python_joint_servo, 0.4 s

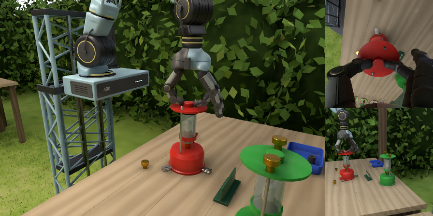R joints -14 18 -26 124 12 40 -36, 564 -73 216, 0 0 -100, 96 28 0, 26, tips 0 -27 158, 30 95 176, 0 22 160, -30 94 177. Torso joints 569. Camera 876 -686 426, -53 79 -31, 83 56 0
arm.servo_j([-0.250, 0.322, -0.449, 2.166, 0.212, 0.697, -0.630])
arm.gripper.move(0.026)
arm.move_thumb(0.000, -0.027, 0.158)
arm.move_index(0.030, 0.095, 0.176)
arm.move_middle(0.000, 0.022, 0.160)
arm.move_ring(-0.030, 0.094, 0.177)
torso.move(0.569)

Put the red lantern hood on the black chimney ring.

arm.servo_j([-0.250, 0.323, -0.449, 2.165, 0.211, 0.699, -0.629])
arm.gripper.move(0.046)
arm.move_thumb(0.000, -0.037, 0.158)
arm.move_index(0.030, 0.111, 0.168)
arm.move_middle(0.000, 0.034, 0.159)
arm.move_ring(-0.030, 0.112, 0.167)
